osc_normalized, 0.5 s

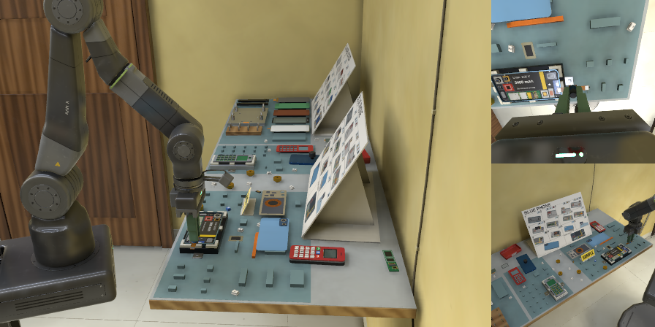R 368 -152 70, 0 0 -100, -36 -93 0, 12. Base. Camera 222 -1244 712, 23 89 -39, 96 -26 -4

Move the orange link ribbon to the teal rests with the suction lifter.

[-0.022, -0.246, -0.156, 0.000, 0.000, 0.000, 1.00, 0.000, 0.000, 0.000]
